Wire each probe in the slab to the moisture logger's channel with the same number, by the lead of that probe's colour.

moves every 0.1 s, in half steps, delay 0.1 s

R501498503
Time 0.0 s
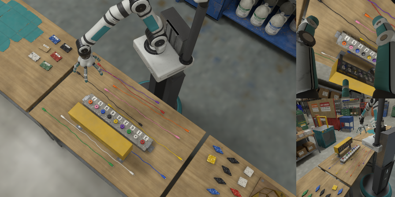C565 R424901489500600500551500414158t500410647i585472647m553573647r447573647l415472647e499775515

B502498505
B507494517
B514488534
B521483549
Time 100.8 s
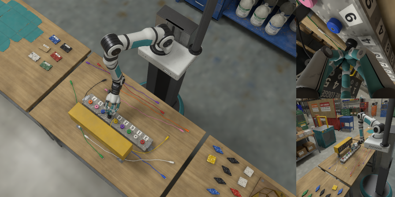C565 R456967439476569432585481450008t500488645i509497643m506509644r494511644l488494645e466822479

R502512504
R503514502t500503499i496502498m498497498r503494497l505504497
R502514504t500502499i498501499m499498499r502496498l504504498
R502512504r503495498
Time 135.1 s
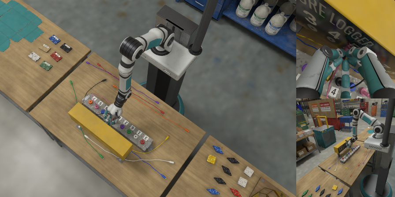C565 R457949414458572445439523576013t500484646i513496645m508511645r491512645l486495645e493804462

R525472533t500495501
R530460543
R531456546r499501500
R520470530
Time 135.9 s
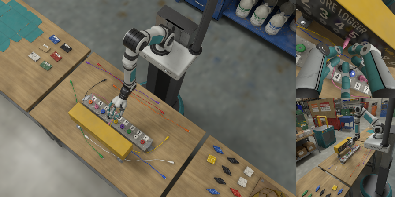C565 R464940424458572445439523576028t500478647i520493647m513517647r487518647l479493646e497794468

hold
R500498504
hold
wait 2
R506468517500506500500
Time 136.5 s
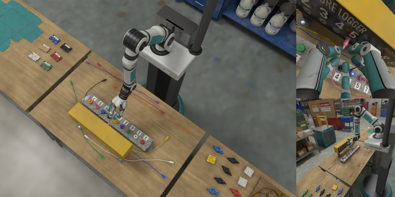C565 R464940424458572445439523576028t500478647i520493647m513517647r487518647l479493646e497794468

R513442533500514500500
R518458557500532500500
R517496575500552500500
R513522577502562501500
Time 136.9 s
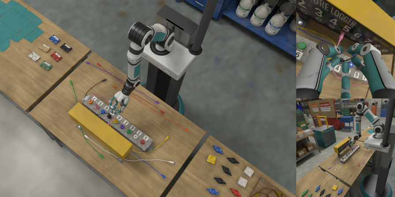C565 R466933432450572452452523585028t500478647i520493647m513517647r487518647l479493646e503787472

R511530569502564501500
R509532563502566501500
R509532563502566501500
R508532561502566501500
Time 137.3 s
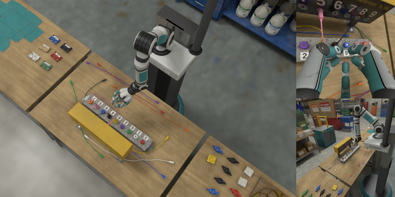C565 R468939447434572481496522597028t500478647i520493647m513517647r487518647l479493646e510791463

R507532560500566500500
R507534560500566500500
R506538564502566501500
R507542571503564499500
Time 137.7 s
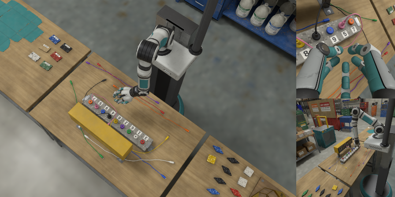C565 R470946460432572513541522589028t500478647i520493647m513517647r487518647l479493646e513798455

R507548578501560498500
R507558595500540500500
R508570609500520500500
R505580610
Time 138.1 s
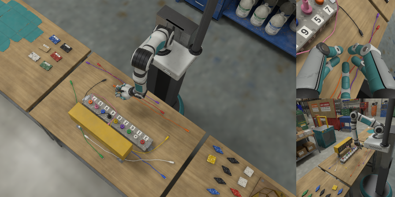C565 R471958479441572537569522569028t500478647i520493647m513517647r487518647l479493646e507809450

R502584599
R497576565
R492558533
R493536512
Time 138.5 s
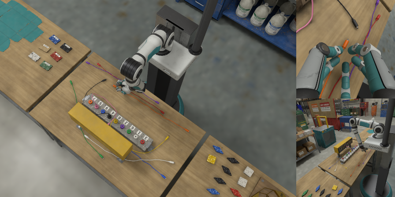C565 R471974496442572538570521568028t500478647i520493647m513517647r487518647l479493646e493830448

R494520506
R498510503
R498502503
R499498502
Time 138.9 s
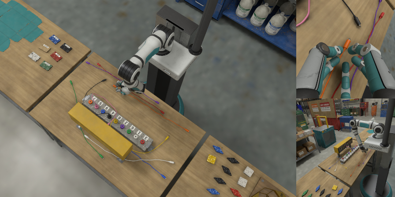C565 R471979497442572538570521568028t500478647i520493647m513517647r487518647l479493646e490836448

hold
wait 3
R500500500
hold
hold
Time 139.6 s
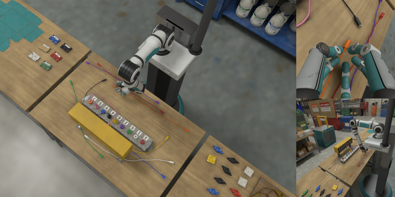C565 R470979496442572538570521568028t500478647i520493647m513517647r487518647l479493646e490836448

hold
R487506514
R475514523
R469518528
R471518525500498500500
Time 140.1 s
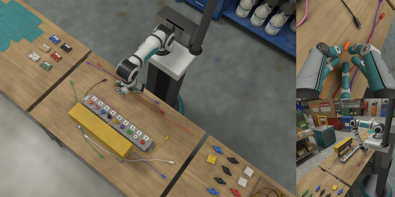C565 R468980498442572538570521568028t500478647i520493647m513517647r487518647l479493646e486838451

R480520518
R487520511
R494518506
R498514503
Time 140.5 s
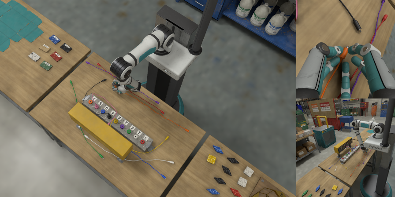C565 R463985502442572537570521569028t500478647i520493647m513517647r487518647l479493646e479843456

R501508503
R502504501t500502500i498501500m499498500r500499501l501501501
R502504501t500506500i495502500m497496500r501497501l503502501
R502504501i495502500m497496500r501497501l503502501
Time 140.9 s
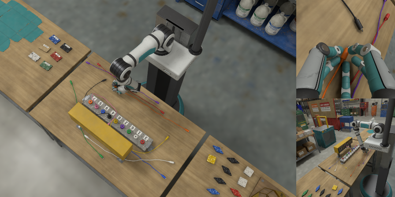C565 R463987502441572537570521569026t500478647i520493647m513517647r489517646l482493646e478845456

R504504500t500506500i494502500m497495500r501496501l503502501
R504504500t500502499i496501498m498497498r500498499l501502499
Rt500504497i493502496m496494496r502495497l505503497
R501502503t500501500i499500500m499499500r499498501l500502501
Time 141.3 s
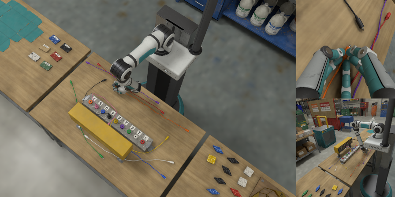C565 R464987502441572537570521569014t500485647i514495647m509512647r493513646l487494646e479845455

R501502503r498498502
R501502503l498503502
Rr497499501
R499502502r496499501
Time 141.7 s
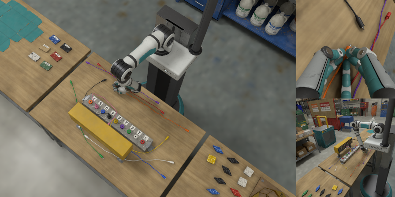C565 R464988502441572537570521569012t500486647i513496647m509511647r494512646l488494646e479846455

R499494502r495499501l497504501
R499484502t500502500i498501500m498499500r497499501l498503501
R500474504t500503498i497501498m498498498r501496498l503503498
R501470503t500506497i492503496m495494496r505491495l510504495
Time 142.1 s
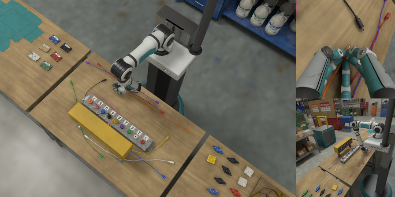C565 R464986502441572537570521569013t500486647i513496647m508511647r491513648l486495648e479844455

R501468503t500508496i489503494m494491494r508488493l513505493
R501468503
R499472502
R499480502t500505497
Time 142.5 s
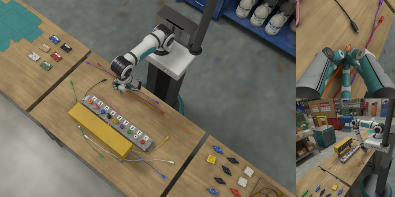C565 R464980502441572537570521569006t500490645i510497645m506508645r494511646l489494647e480838456

R499488502i492503495
hold
hold
hold
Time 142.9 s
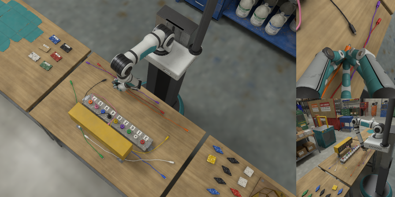C565 R464977502442572537570521568006t500490645i509497645m506508645r495511647l489494647e480835457

R500464500499500502500
R498430499500494500500
R491424495510476492500
R484438491521458484500
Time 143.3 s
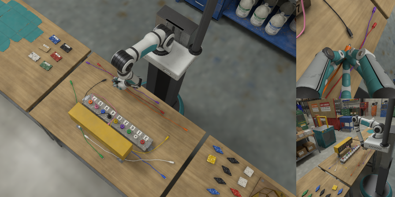C565 R463968501441572535567520571006t500490645i509497645m506508645r495511647l489494647e481827458

R477452484527446481500
R473462482527444481500
R473468482528444484500
R474472480530444485500
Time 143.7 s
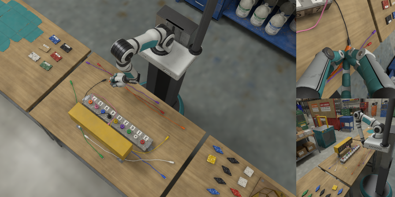C565 R458958497439575526536497593006t500490645i509497645m506508645r495511647l489494647e481813465

R474474480529444487500
R474476480528444488500
R476478481529444489500
R477480484531444490500
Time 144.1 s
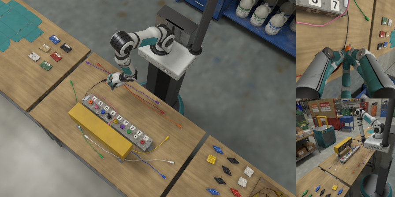C565 R453953492437576517495475597006t500490645i509497645m506508645r495511647l489494647e481806472

R477482484532442493500
R477482484531442495500
R478482482532444498500
R478482482532444498500
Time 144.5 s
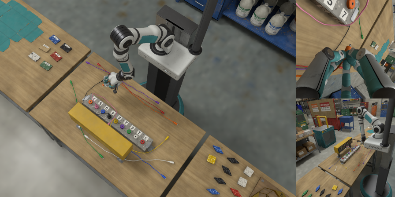C565 R448949488436576507456455578006t500490645i509497645m506508645r494511647l489494647e481801477

R478484482532444500500
R479484485532444500500
R478484482533444503500
R478484482533444503500
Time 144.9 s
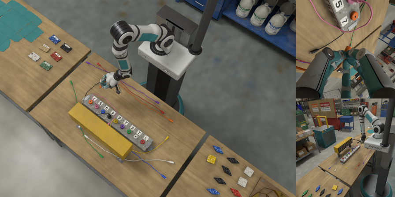C565 R443946484435576499431441541006t500490645i509497645m506508645r494511647l489494647e480798482

R480486483534444506500
R479484485533446508500
R477484484533446508500
R478486482534446509500
